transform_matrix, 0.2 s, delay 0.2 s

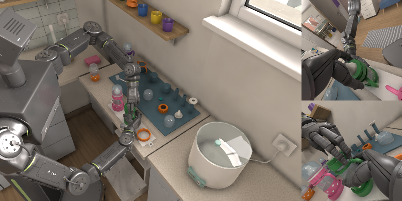R 414 245 72, -48 87 -14, 88 48 0, 51, tips 13 8 105, 18 72 106, 3 72 105, -11 72 102, -23 68 91. L 415 247 121, -1 2 -100, -13 99 2, 68, tips 13 2 105, 20 -79 106, 5 -79 105, -9 -35 50, -18 -34 45. Base. Camera 516 -572 1028, 0 70 -72, 100 5 5
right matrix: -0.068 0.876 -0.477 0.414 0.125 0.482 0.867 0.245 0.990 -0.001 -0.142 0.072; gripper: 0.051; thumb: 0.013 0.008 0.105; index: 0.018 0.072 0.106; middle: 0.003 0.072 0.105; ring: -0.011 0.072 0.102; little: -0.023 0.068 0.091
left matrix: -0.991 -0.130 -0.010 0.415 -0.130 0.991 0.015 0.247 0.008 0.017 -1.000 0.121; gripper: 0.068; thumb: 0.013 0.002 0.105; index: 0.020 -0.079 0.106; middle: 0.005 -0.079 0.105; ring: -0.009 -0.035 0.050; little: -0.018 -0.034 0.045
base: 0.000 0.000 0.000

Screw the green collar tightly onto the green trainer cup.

right matrix: -0.066 0.876 -0.477 0.414 0.125 0.481 0.868 0.244 0.990 -0.002 -0.141 0.072; gripper: 0.037; thumb: 0.013 0.033 0.101; index: 0.018 0.060 0.105; middle: 0.003 0.064 0.104; ring: -0.010 0.068 0.101
left matrix: -0.536 -0.844 -0.010 0.413 -0.844 0.536 0.006 0.247 0.001 0.012 -1.000 0.123; gripper: 0.067; thumb: 0.012 0.001 0.105; index: 0.020 -0.079 0.105; middle: 0.005 -0.078 0.105; ring: -0.008 -0.034 0.055; little: -0.018 -0.033 0.048
